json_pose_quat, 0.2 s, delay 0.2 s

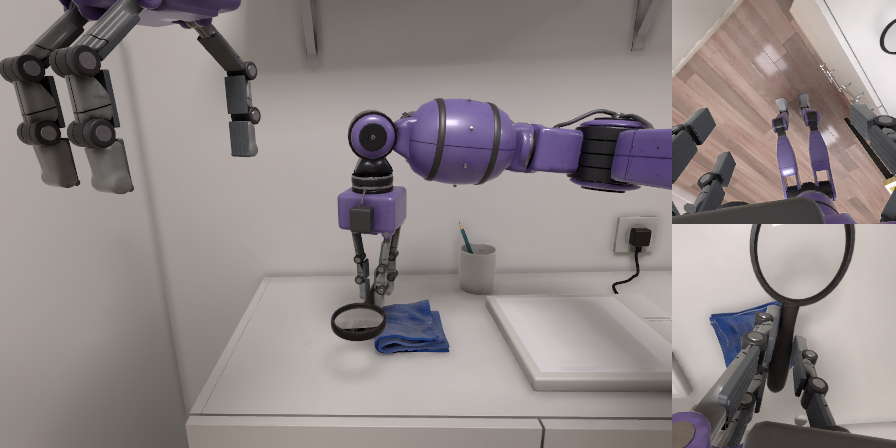R 577 -381 117, 0 0 -100, 99 13 0, 20. L 548 -6 375, 0 0 -100, 0 -100 0, 128. Camera 286 210 423, 50 -82 -28, -86 -51 -5
{"right": {"position": [0.577, -0.381, 0.117], "rotation": [0.003, 0.660, 0.751, 0.000], "gripper": 0.020}, "left": {"position": [0.548, -0.006, 0.375], "rotation": [0.001, 1.000, 0.001, 0.000], "gripper": 0.128}}

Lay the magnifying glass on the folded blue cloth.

{"right": {"position": [0.588, -0.430, 0.108], "rotation": [0.005, 0.429, 0.903, 0.001], "gripper": 0.000}}
